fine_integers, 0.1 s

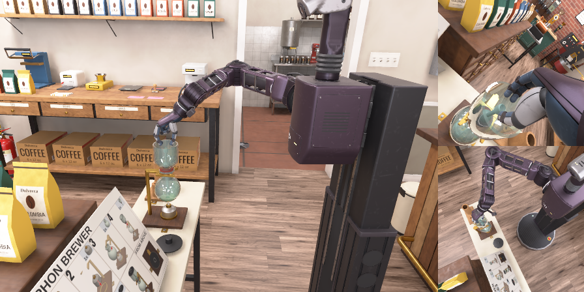R 515 -200 326, 3 0 -100, 100 -2 3, 24, tips 12 22 105, 20 58 105, 5 58 105, -8 34 52, -18 33 48. Base. Camera 371 795 706, -4 -93 -37, -100 4 2
51503,-19995,32618,22254,21836,390,2376,1245,2151,10459,2019,5807,10519,541,5768,10520,-848,3382,5156,-1807,3309,4815,0,0,0

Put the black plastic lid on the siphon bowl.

51256,-17618,35174,22072,22038,400,2515,1251,2085,10474,2020,5780,10506,541,5868,10520,-857,3380,5317,-1807,3309,5015,-1,-3,-1
